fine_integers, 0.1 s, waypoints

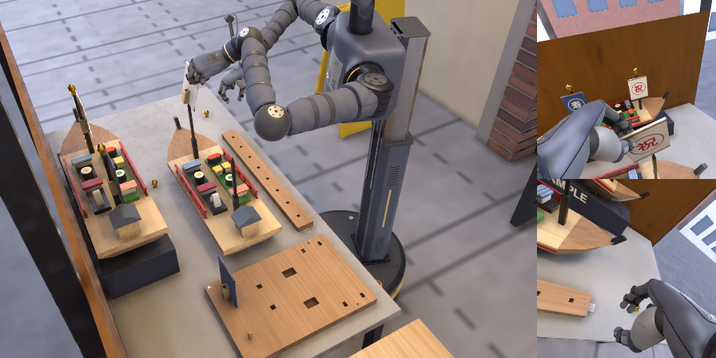R 430 -300 113, 0 0 -100, 100 0 0, 30, tips 15 24 124, 24 69 125, 6 70 125, -10 40 66, -21 39 60. L 559 6 398, 37 -36 -85, -89 -39 -23, 0, tips 14 -40 124, 23 -54 125, 5 -54 125, -10 -43 56, -22 -41 51. Base. Camera 532 1384 1205, -10 -73 -67, -99 15 -1
43009,-29996,11334,-22226,-22200,-42,3044,1519,2401,12439,2372,6932,12515,597,6958,12527,-979,4032,6594,-2148,3891,5956,55939,616,39777,24115,-16848,8182,0,1429,-4013,12407,2330,-5360,12517,488,-5376,12500,-989,-4295,5584,-2160,-4146,5076,0,0,0

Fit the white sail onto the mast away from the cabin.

43077,-29936,11255,-22228,-22200,-41,3018,1531,2375,12443,2378,6976,12517,594,6965,12524,-1064,4034,6595,-2132,3892,6024,55538,518,39594,24123,-16893,8122,0,1584,-6025,11600,2149,-4342,12140,495,-4408,12016,-1001,-4322,5564,-2120,-4146,5075,7,0,3
